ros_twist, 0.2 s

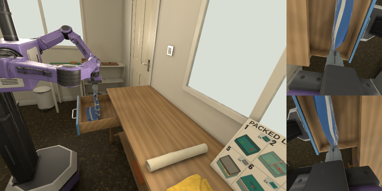R 464 -54 934, -1 0 -100, 100 -2 -1, 4. L 467 122 933, -1 0 -100, -100 2 1, 5. Base. Camera 394 -1015 1357, 40 81 -43, 91 -41 9

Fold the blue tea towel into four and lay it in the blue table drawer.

right_twist: {linear: {x: 0.169, y: -0.002, z: -0.116}, angular: {x: 0.00, y: 0.00, z: 0.00}}
right_gripper: {position: 0.006}
left_twist: {linear: {x: 0.166, y: -0.004, z: -0.118}, angular: {x: 0.00, y: 0.00, z: 0.00}}
left_gripper: {position: 0.004}
cmd_vel: {linear: {x: 0.000, y: 0.000}, angular: {z: 0.00}}
